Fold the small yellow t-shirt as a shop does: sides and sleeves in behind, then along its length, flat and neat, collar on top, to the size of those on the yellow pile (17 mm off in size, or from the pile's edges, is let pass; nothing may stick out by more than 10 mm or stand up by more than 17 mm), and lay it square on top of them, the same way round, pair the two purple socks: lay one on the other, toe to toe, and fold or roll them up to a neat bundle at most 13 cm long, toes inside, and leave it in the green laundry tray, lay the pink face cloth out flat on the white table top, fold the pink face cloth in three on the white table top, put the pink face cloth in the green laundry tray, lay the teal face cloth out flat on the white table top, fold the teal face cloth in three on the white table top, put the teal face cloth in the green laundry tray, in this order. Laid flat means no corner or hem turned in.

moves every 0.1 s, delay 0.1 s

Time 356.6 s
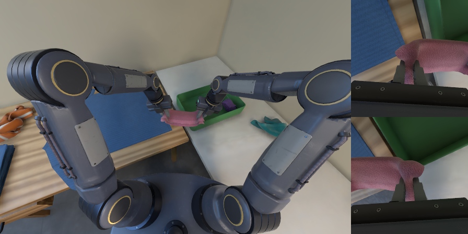C555 R532646346475597501597525495014e574542288 L489646348526596499596474495015e446540294 E503555

hold
hold
hold
hold
hold
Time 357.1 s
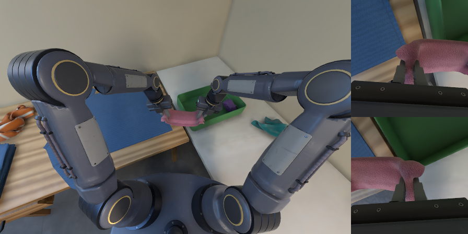C555 R532646346474597501596526495014e574542288 L489646349526597499596474495015e446540294 E503555

R502499502 L502499501
R504499507501499500500 L504499504501499500500
R507499513502497500500 L507499509502497501500
R510499517503496499500 L509499512503496501500
R512500520504496499500 L511499514503496501500
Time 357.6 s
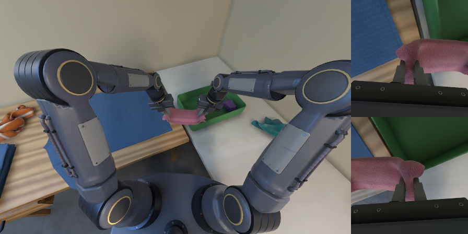C555 R534645350474597502597526498014e574543290 L491645351525597501597475497014e447540295 E503555

R513499523504496499500 L512499516504495502500
R514499525504495499500 L513500517504495502500
R514499525504495499500 L513499517504495502500
R513499524504495499500 L513499517504495501500
R513499523504496499500 L514499516504495501500
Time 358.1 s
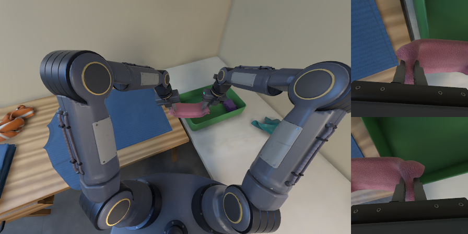C555 R541645363475597506597524507014e576547295 L498645360522597509597478503014e454542298 E503555

R513499523505496499500 L514499516503495501500
R513499524505495499500 L514499516503495502500
R514499524504495499500 L514499516504495502506
R513499523504495499500 L514499516504495502500
R514499523504496499500 L514499517504495501500
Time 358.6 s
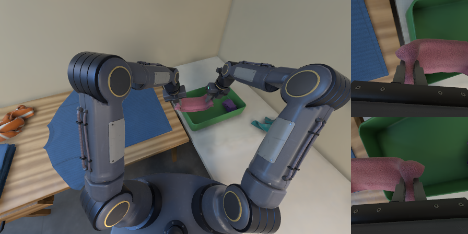C555 R548645376476596511596522517014e577553300 L505645369518597517597480510014e463545301 E503555

R513499523504496499500 L514499517504495501500
R513499523504495499500 L514500516504495501500
R513499523505495499500 L514499515504495502500
R513500523504496499500 L514499516503495502500
R513501522503496499500 L514500516502495502500
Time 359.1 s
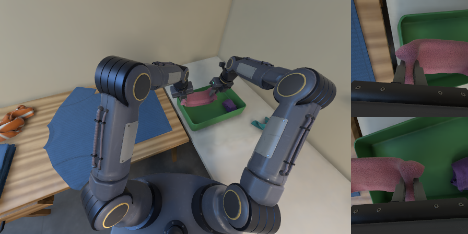C555 R555645388476596516595519526014e579559306 L513645378514596525597481518014e472549303 E503555

R514502522503496498500 L515503516502495502500
R513504522503496498500 L514506516502495502500
R513507522503496498500 L515508516501495502500
R513510522502497498500 L515509516501495502500
R513511521502497498500 L514511515501495502500
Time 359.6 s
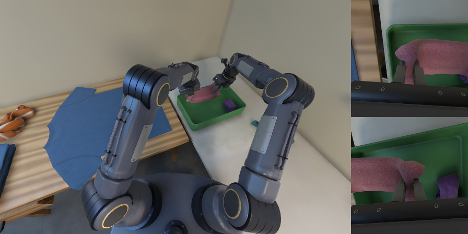C555 R562648400477596518593516533014e579569313 L521648387508596528595485526014e483557307 E503555

R513512521503496498500 L514512514501495502500
R512511519 L513511513501496502500
R510510516502497499500 L512510512501497502500
R507507511 L508507509501497502500
R505504507501499499500 L505505505
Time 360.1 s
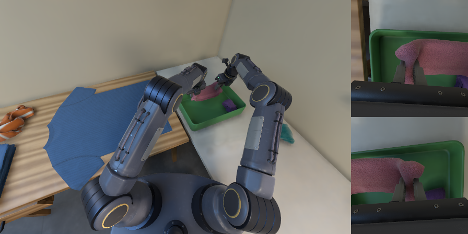C555 R569654410478595520591513539014e578582321 L528654395502596529594488532014e492569312 E503555

R502501503501499499500 L502501502
hold
hold
L498499498500499500500
hold
L499499499
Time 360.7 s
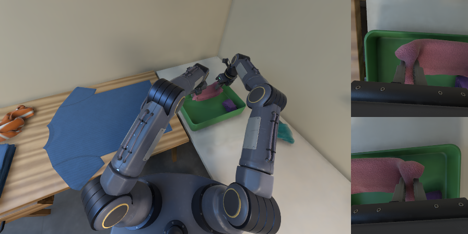C555 R570655412478595520591512540014e577586322 L530655396501595530594488533014e493573313 E503555

hold
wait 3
L498499499
R499498499
hold
hold
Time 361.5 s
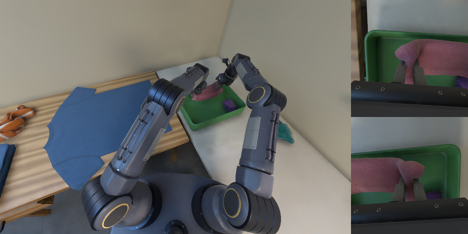C555 R570655412478595520591512540014e577586322 L529655396501595530593488534014e493573313 E503555

R499499498 L498498498
hold
R499500499 L499500499
R499502499 L499503500
R499505499 L499506500
R500508499 L499508500
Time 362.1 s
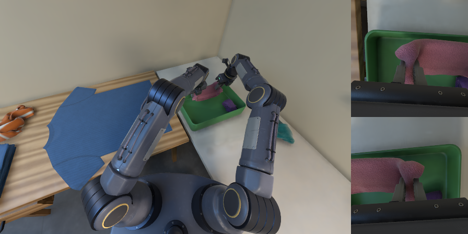C555 R570656412478595520591512540014e577586322 L529656396501595530593488534014e493573313 E503555

R500511500 L499511500
R500513501 L499513500
R499514501 L499514500
R499514500 L499514500
R499514500 L499515500
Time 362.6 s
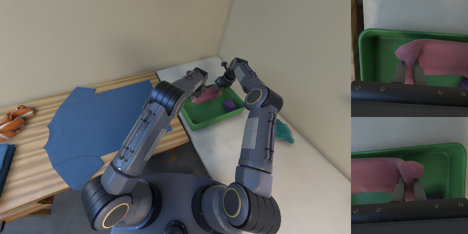C555 R570662413478595520591512540014e577590324 L530662397501595530593488534014e494577314 E503555

R500514500 L499515500
R500515500 L499515501
R500514501 L499514501
R499513500 L499513500
R499512500 L499512500
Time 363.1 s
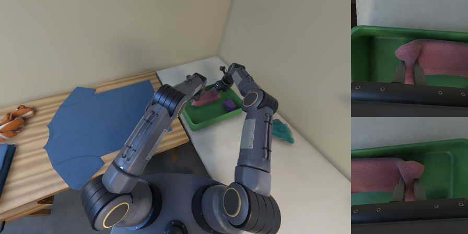C555 R570670414478595520591512540014e577595325 L530670397501595530593488534014e495582316 E503555

R500508500 L499509500
R500507499 L499507500
R500503499 L499503500
hold
hold
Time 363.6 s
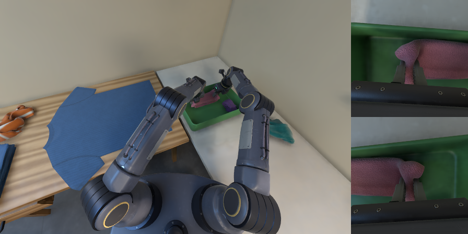C555 R570675414478595520591512540014e577599326 L530675398501595530593488534014e496585317 E503555

hold
R501498500500500500512 L496499497500500500512
R504498501500500500526 L494498496500500500526
R506498501 L492497496
R509496501501500499539 L490497496500499500540
R509496502 L489497496
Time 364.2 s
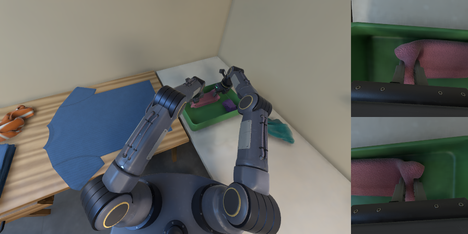C555 R571675415478595520591513540015e576601326 L529675397502595530594488533024e495583317 E503555

R506496502500500499540 L491496496500500500528
R506497501500500500540 L492496496
R505496501 L493497496
R503497499 L496497497
hold
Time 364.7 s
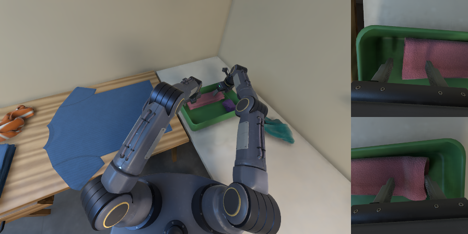C555 R576674416478595521591512540066e575607327 L524674396501595530593488534066e493579316 E503555

hold
L499499499
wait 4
R498498497
hold
hold
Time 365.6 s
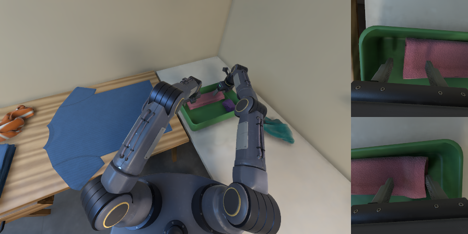C555 R576673416478595521591512540066e575607327 L524673395501595530593488534066e493578316 E503555

hold
R499493497 L500493498
R499487496 L500487497
R500478494 L501478496
R499472492500500499500 L501473495
R500465490499501498500 L501465494499501500500
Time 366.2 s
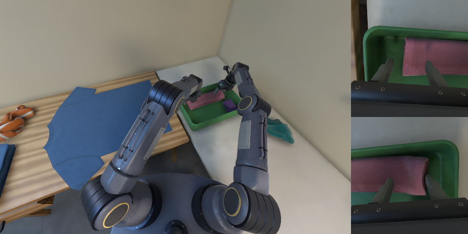C555 R576669415478595521591512540066e577601326 L524669395501595530593488534066e493575315 E503555

R500461487498502498500 L499462491497502500500
R501460483497503498500 L496460490496502500500
R502461480497504497500 L493462489496502501500
R501469478497504497500 L490469490496503501500
R500478479497504497500 L487478491496504501500
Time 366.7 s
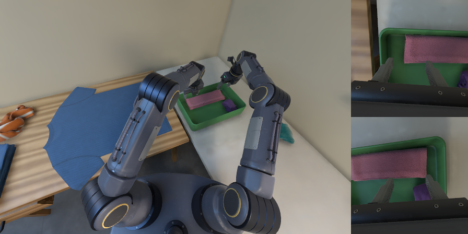C555 R577650409483597518593510536066e579582320 L524650391502597525594490532066e489565310 E503555

R499484480498505498500 L484484493497505501500
R498486480498506498500 L482486493498505501500
R498486478498506498500 L479488491498505501500
R496487479498505498500 L477488490498505501497
R495488479498505499500 L474489490498505501500
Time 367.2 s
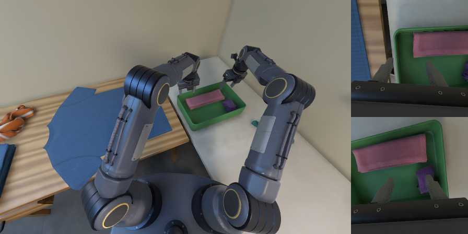C555 R577641399488598516596507527066e580567312 L516641387502598520597493524066e482558308 E503555

R495490479498506499497 L472489490498505501500
R494490478499506499500 L469490489498505501500
R492490478499505498500 L467491488498505501500
R492491478498505498500 L464492488498505501500
R491492477498506498500 L461492487498505501500
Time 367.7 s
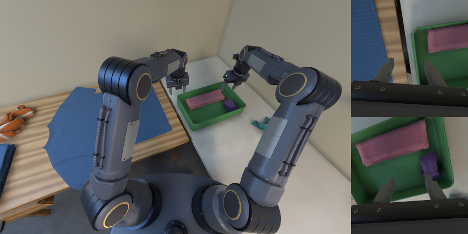C555 R575636388492599515598505517063e579557304 L501636382502599517599496515063e471550305 E503555

R491493476498506499500 L459493487498505501500
R489493476498506499500 L456493486498505501500
R489494476498505499500 L453494487498505501500
R488494476498505498497 L451495487498505501497
R487495475498505498497 L449497486498505501500
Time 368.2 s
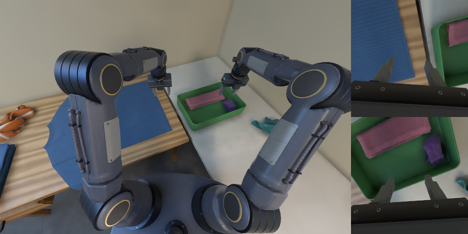C555 R570633376496599512600503506063e577548295 L480633376502599513600498506063e457543299 E503555

R486496475499506498500 L446497486498505501500
R487498477499505499500 L449497488498505501500
R489498480499504499500 L455498490498504501500
R491499485498503499500 L465499492499503501500
R494499489499503500500 L475499494499502501500
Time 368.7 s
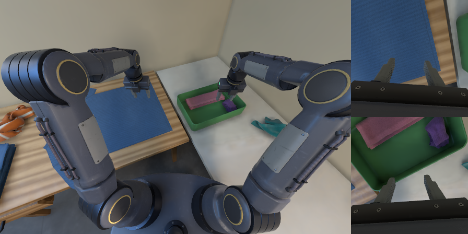C555 R564631365500600510600500497060e574542288 L454632370501600510600499497060e443540294 E503555

R497500494 L487499496
R499499497500500500500
R500499499
hold
hold
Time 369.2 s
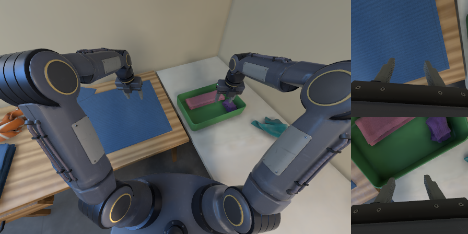C555 R562631362500600509600500495060e574541286 L447631368501600509600500495060e440539292 E503555

hold
R501500500 L501500499
L502500499
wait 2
R500499499
hold
B500500499
B500500493
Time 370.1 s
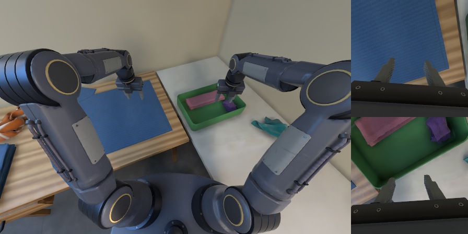C555 R562631363500600509600500495060e574541286 L448632368501600509600500495060e441539293 E503555

B500500484
B500500474
B500499465
B499499457
B499499449
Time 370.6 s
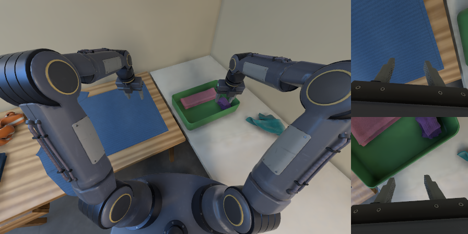C555 R562631363500600509600500495060e574541286 L448632368501600509600500495060e441539293 E503555

B499499441
B500499436
B499499429
B499500424
B499499420
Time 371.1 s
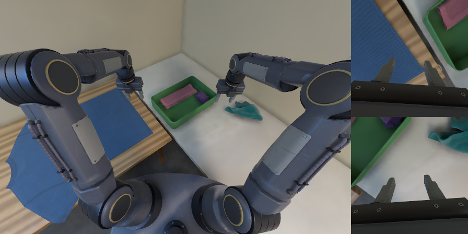C555 R562632363500600509600500495060e574541286 L448632368501600509600500495060e441539292 E503555

B499499418
B499499416
B499499413
R500499499 B500499414
B499499415
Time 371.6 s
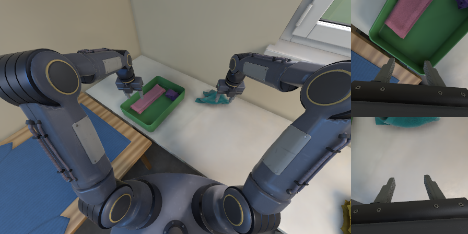C555 R562631363500600509600500495060e574541286 L448632368501600509600500495060e441539293 E503555

B499499420
B499499421
B500499423
B499499430
B499499437
